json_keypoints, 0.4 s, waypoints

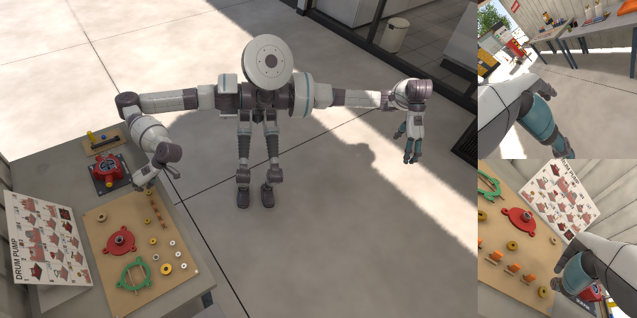R 571 -573 94, -20 -22 -95, 46 -88 11, 2, tips 21 42 153, 24 73 154, 9 55 93. L 507 568 260, 0 0 -100, -100 0 0, 119, tips 21 14 152, 30 -130 154, 6 -130 154. Base. Camera 1401 -158 1230, -66 1 -75, 2 100 0
{"right": {"points": [594.5, -546.5, 208.5, 565.6, -563.5, 92.7, 575.6, -583.0, 95.2], "thumb": [21.3, 41.6, 152.6], "index": [24.0, 73.5, 154.1], "middle": [8.6, 54.6, 92.6]}, "left": {"points": [507.4, 568.2, 379.7, 437.9, 568.3, 259.7, 576.9, 568.3, 259.7], "thumb": [21.4, 13.5, 151.9], "index": [29.9, -129.6, 153.6], "middle": [5.8, -130.1, 154.5]}, "base": [0.0, 0.0, 0.000]}

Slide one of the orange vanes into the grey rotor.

{"right": {"points": [611.2, -528.6, 197.9, 579.2, -546.4, 82.9, 589.9, -569.1, 86.3], "thumb": [21.1, 39.9, 153.6], "index": [23.3, 76.4, 155.0]}, "left": {"points": [507.8, 568.5, 378.9, 438.3, 568.5, 258.9, 577.3, 568.5, 258.9]}}
